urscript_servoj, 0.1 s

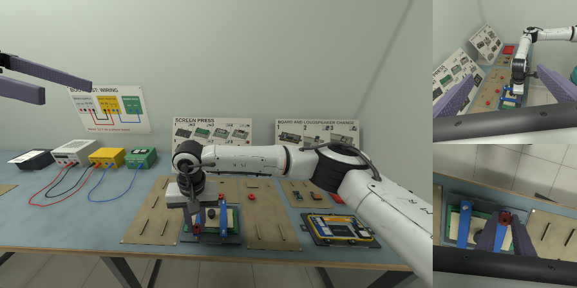R joints 89 11 -90 90 -91 90 -97, 435 13 69, 0 0 -100, 7 100 0, 26. L joints 93 58 -46 79 -42 91 -37, 462 217 471, 12 -92 -38, -99 -14 3, 128. Torso joints 363. Base. Camera 160 -12 506, 87 -12 -48, -13 -99 0
servoj([1.5471, 0.1849, -1.5643, 1.5649, -1.5937, 1.5713, -1.6899]) # right
rq_move(203) # right
servoj([1.6228, 1.0127, -0.7986, 1.3714, -0.7401, 1.5841, -0.6496]) # left
rq_move(0) # left
set_torso([0.363])
set_base([0.000, 0.000, 0.0000])

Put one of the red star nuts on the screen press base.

servoj([1.5421, 0.1851, -1.5608, 1.5663, -1.5995, 1.5740, -1.2176]) # right
rq_move(212) # right
servoj([1.6236, 1.0119, -0.7987, 1.3705, -0.7404, 1.5844, -0.6493]) # left
